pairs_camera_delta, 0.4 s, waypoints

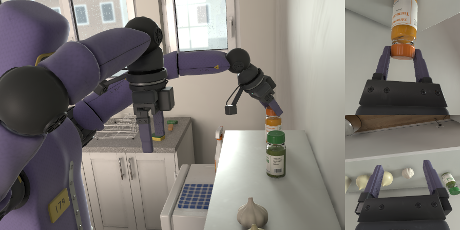R -34 40 617, 9 95 31, 22 -32 92, 68. L 275 -17 936, 62 68 40, -29 -27 92, 38. Camera 1809, -9 -95 -31

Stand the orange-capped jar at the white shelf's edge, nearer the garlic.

R: position x=+1 y=+0 z=+0 rotation rx=+0.0 ry=+0.0 rz=+0.1 | L: position x=+1 y=-8 z=-3 rotation rx=+0.1 ry=+0.0 rz=+0.0 grip=-38
